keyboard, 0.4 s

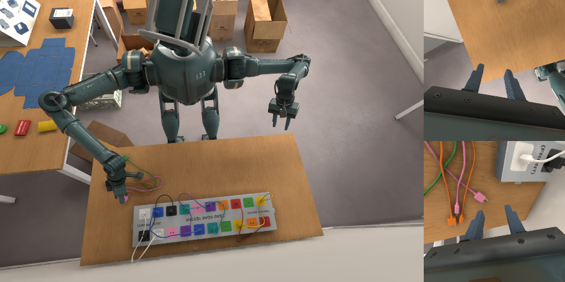R -356 933 145, -14 91 -39, 43 -30 -85, 42. L 336 788 432, 16 93 -33, -85 30 44, 42. Base. Camera 1045, 4 91 41, 100 -4 0

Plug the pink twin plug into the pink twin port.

R> a10 f23 w7 i6 q13 j7
